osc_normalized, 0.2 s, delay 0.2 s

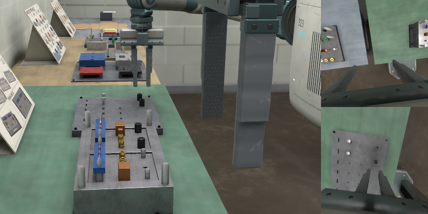R 451 -460 85, -1 1 -100, -100 1 1, 29. L 446 503 278, 0 0 -100, 0 -100 0, 128. Base. Camera 570 937 435, -12 -95 -29, -99 12 1

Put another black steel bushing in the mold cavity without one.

[0.003, -0.007, -0.050, 0.000, 0.000, 0.000, 0.55, 0.000, 0.000, 0.000, 0.000, 0.000, 0.000, -1.00, 0.000, 0.000, 0.000]
